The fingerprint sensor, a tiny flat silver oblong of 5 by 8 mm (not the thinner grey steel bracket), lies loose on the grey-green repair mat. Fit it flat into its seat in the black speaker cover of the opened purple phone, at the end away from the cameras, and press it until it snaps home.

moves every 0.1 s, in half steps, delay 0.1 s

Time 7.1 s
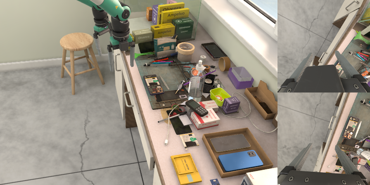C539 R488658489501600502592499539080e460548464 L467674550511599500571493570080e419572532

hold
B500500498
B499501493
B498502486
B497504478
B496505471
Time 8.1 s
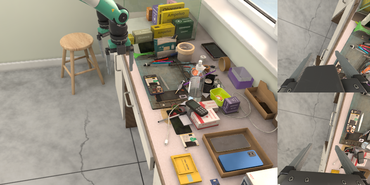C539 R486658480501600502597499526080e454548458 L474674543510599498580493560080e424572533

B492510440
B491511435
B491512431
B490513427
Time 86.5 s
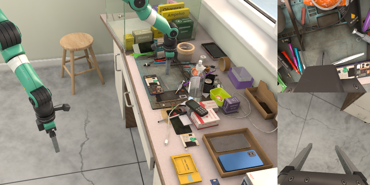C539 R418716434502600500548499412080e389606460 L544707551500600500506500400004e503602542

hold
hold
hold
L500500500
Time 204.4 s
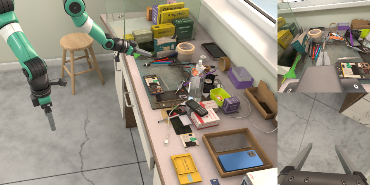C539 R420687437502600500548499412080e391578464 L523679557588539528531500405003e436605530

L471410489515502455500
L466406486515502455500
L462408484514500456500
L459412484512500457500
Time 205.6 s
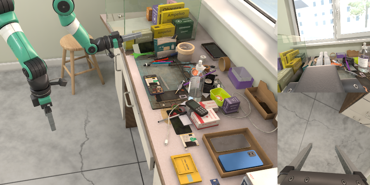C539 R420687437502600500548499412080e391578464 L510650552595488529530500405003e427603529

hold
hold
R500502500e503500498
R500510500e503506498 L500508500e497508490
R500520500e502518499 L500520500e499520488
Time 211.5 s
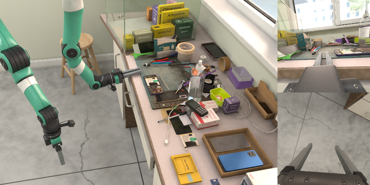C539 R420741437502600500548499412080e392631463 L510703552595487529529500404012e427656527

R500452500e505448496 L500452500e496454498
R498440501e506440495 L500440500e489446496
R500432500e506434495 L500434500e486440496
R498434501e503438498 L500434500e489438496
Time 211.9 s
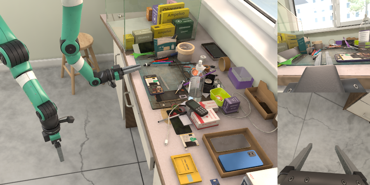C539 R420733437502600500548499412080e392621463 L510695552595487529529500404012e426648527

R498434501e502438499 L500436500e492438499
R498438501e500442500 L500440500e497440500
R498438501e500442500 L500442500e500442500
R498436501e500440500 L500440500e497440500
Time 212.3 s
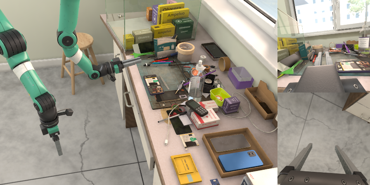C539 R420722437501600500548500412080e393611463 L510685552595488529529500404012e425638527

R498438501e500440500 L500438500e497440500
R498438501e500440500 L500438500e497440500
R498440501e500442500 L500442500e500442500
R498438501e500440500 L500440500e500440500
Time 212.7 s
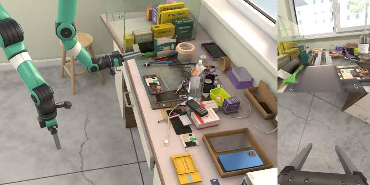C539 R420712437501600500548500412080e393601463 L510674552595487529529500404012e425628527

R498440501e500442500 L500442500e501442502
R498438501e500442500 L500440500e500442500
R498438501e500440500 L500440500e499440498
R498438501e500440500 L500438500e499440498
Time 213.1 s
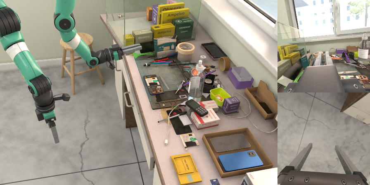C539 R420703437501600500548499412080e392591463 L510665552595487529529500404012e425618527

R498436501e500440500 L500438500e497440500
R498440501e500442500 L500442500e501442502
R498448501e497446502 L500450500e511444504
R498460501e493462508 L500460500e517454505
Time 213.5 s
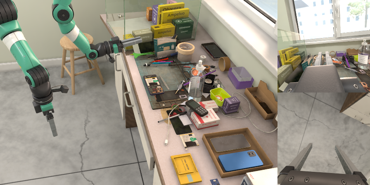C539 R420693437501600500548499412080e392581463 L510655552595487529529500404012e426608527

R498474501e495476507 L500474500e512468503
Re495488504 Le506484501
R500494500
hold
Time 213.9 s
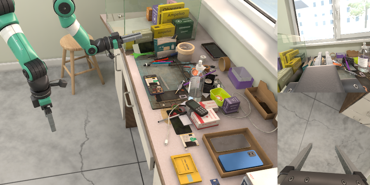C539 R420689437502600500548499412080e392579463 L510651552595487529529500404012e427604528

hold
hold
L504504502500500503500
L510510503499500506500
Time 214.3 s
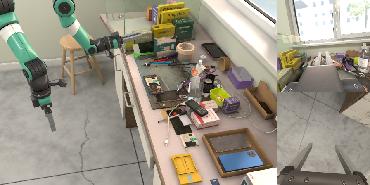C539 R420688437502600500548499412080e392578463 L510651552595488529529500404012e427604527

L517522505496500511500
L523536507494500518500
L530552509491500525500
L537566512491500530500
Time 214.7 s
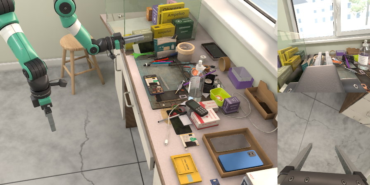C539 R420688437502600500548499412080e392578463 L513656553596496529529500404012e428604528

L541578513488500537500
L540586515487500541500
L534590511486498544500
L529588511485498545500
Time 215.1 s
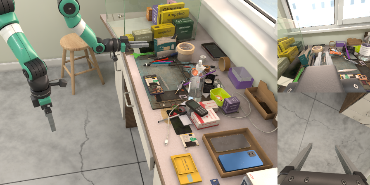C539 R420688437502600500548499412080e392578463 L520669556594518529530500405012e433605529

L523586507485500545500
L518582506485500545500
L512578506486500547500
L505572503486500547500
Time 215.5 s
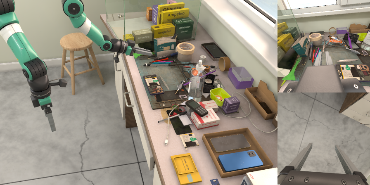C539 R420688437502600500548499412080e392578463 L523683557586543527530499405012e437606530

L498566501485500545500
L493560498485500545500
L488554497485500545500
L483548495485500545500
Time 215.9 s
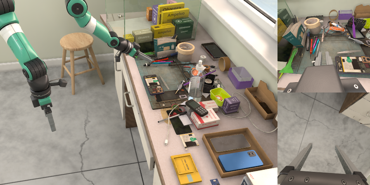C539 R420688437502600500548499412080e392578463 L523693557572566522530499405012e440606531

L478540494485500545500
L474534493483500544500
L469528489485500545500
L466524489485498545500
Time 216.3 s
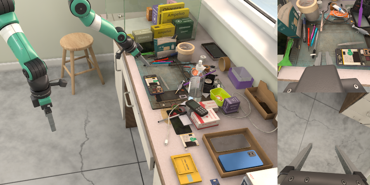C539 R420688437502600500548499412080e392578463 L519699556553583516531498405012e443606532

L463520488483496544500
L457516488482494542500
L457512488481488540500
L459510487481484538500
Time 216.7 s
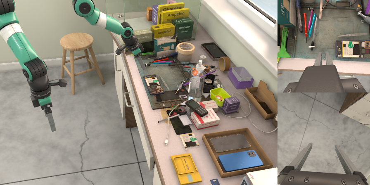C539 R420688437502600500548499412080e392578463 L512702554532595508534497406012e447606533

L466510489485478532500
L470512491485474527500
L477512493488468520500
L483510495489458511500
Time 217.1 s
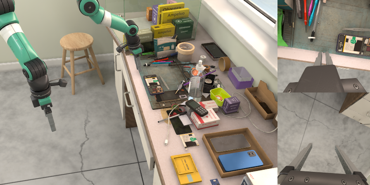C539 R420688437502600500548499412080e392578463 L507704552515599503547496412012e452606535

L490508497487430506500
L496504498486398501500
L500502500483372498500
L503500500483360498500
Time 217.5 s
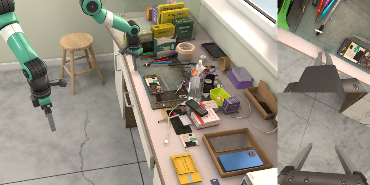C539 R420688437502600500548499412080e392578463 L506705552512599502583491446012e454606536

L500500500482356496500
L500500500482356496500
L500500500482356496500
L500500500483356498500
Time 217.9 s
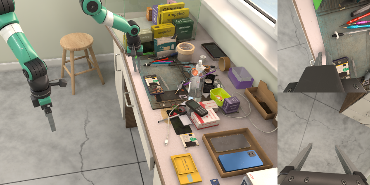C539 R420688437502600500548499412080e392578463 L506705552512599502596488524012e454606536

L500500500483356498500
L500500500483356498500
L500500500485356497500
L500500500485360497500
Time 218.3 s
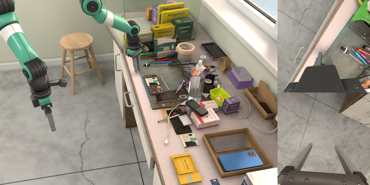C539 R420688437502600500548499412080e392578463 L506705552512599502548493587012e454606536

L500500500485376497500
L500500500488400497500
L500500500492434499500
hold
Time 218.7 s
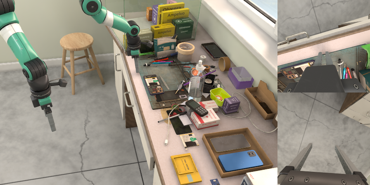C539 R420688437502600500548499412080e392578463 L506705552512599502489499599012e454606535

hold
hold
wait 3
L500502500
L500506500499500506500
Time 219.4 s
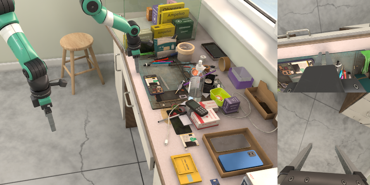C539 R420688437502600500548499412080e392578463 L506705552512599502484500599012e454606536

L498508501499500508500
L501510502499500511500
L498510501499500511500
L501508502497500510500
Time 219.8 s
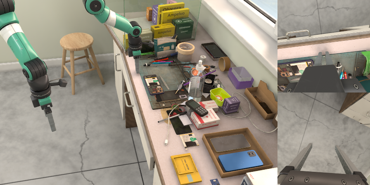C539 R420688437502600500548499412080e392578463 L506707552507600501484500599012e459605537

L500506500499500508500
L500504500
hold
L500502500500500503500
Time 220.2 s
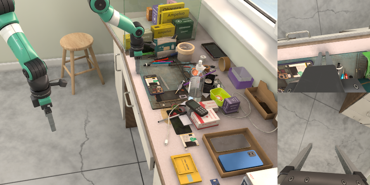C539 R420688437502600500548499412080e392578463 L506707552503600501484500599012e462604538

hold
hold
hold
hold
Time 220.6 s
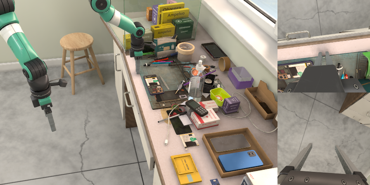C539 R420688437502600500548499412080e392578463 L506708552502600501484500599012e463604538

hold
hold
hold
L500502500
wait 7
L503500500
hold
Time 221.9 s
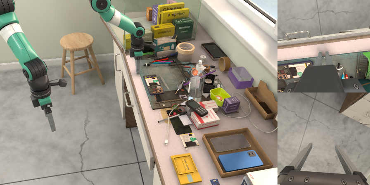C539 R420688437502600500548499412080e392578463 L506708552502600501484500599012e464604538

hold
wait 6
L503498500499498498500
L502498499496496498500
L502498499496494498500
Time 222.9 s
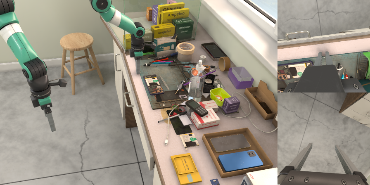C539 R420688437502600500548499412080e392578463 L506708552502600500483500599012e464604539

L501500502496494498500
L501500502
hold
hold
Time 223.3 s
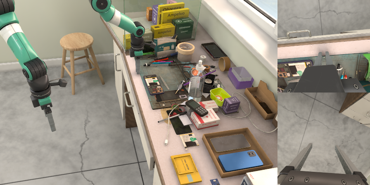C539 R420688437502600500548499412080e392578463 L506708552503600498480502598012e463604539

hold
hold
hold
hold
L502500499
hold
hold
hold
L500500500
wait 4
L500500500498500501494
hold
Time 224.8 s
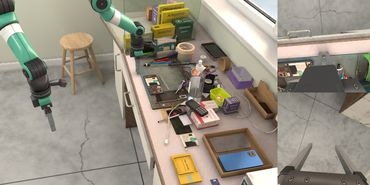C539 R420688437502600500548499412080e392578463 L506708552503600498480502598012e463604539

hold
hold
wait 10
L500500500500500497500
L500498500502500496500
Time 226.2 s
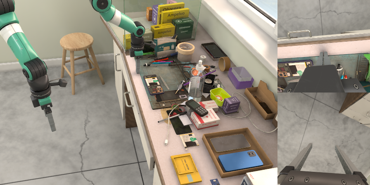C539 R420688437502600500548499412080e392578463 L506708552502600498480503598003e464604539

L500496500503500490500
L500492500503500488500
L500490500505500483500
L500486500505500483500
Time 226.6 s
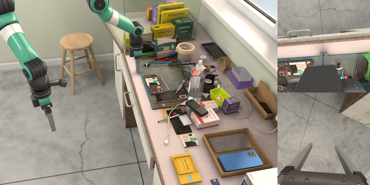C539 R420688437502600500548499412080e392578463 L506707552508600499481503598003e458605537

L500486500505500483500
L500486500506500485500
L500488500504500489500
L500492500502500493500
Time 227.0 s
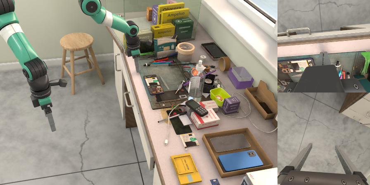C539 R420688437502600500548499412080e392578463 L506705552517599502481501598003e451606535

hold
L500498500500500497500
hold
hold
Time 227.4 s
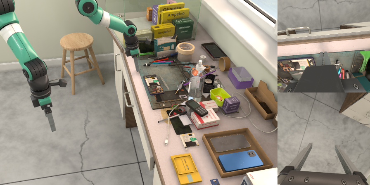C539 R420688437502600500548499412080e392578463 L506704552519598503481501598003e449606534

hold
B501500500
B510499500
B525498500
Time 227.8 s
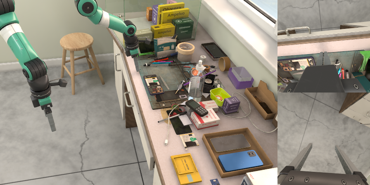C539 R420689437502600500548499412080e392578462 L506704551519598503481501598003e449606533

B538496500
B543496500
B537496500
B523498500
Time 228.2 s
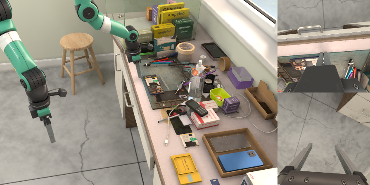C539 R424688419502600499548499412080e395578446 L510704534519598502481501598003e452606517

hold
hold
hold
hold
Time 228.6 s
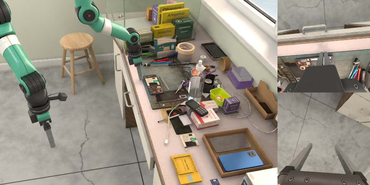C539 R424688418502600500548499412080e396578444 L510704532519598503481501598003e453606515

hold
hold
L502500503500500503500
L508500507
L516500513498500507500
